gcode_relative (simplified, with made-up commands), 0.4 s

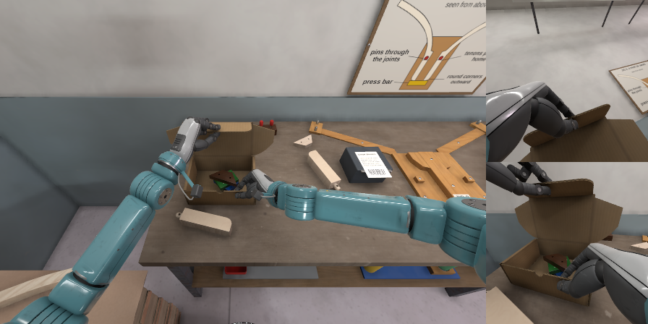R 494 14 854, 4 68 -73, 100 -5 0, 0, tips 15 37 124, 16 56 125, 6 45 63. L 583 74 1022, 73 -57 -38, -47 0 -89, 0, tips 15 -34 124, 18 -50 125, 6 -45 62. Base. Head 0 48. Camera 139 0 1382, 67 0 -74, 0 -100 0

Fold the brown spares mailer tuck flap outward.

T1 G91 G1 X0.0 Y0.0 Z0.0 A0.0 B0.0 C0.0 S14.3
T1 M100 (thumb) -0.1 -10.6 0.0
T1 M100 (index) -0.6 11.0 -0.1
T1 M100 (middle) 0.1 -0.8 8.4
T2 G91 G1 X0.0 Y0.0 Z0.0 A0.0 B0.0 C0.0 S22.4
T2 M100 (thumb) -0.1 10.5 -0.1
T2 M100 (index) -3.3 -23.9 -3.5
T2 M100 (middle) 0.0 0.7 8.8
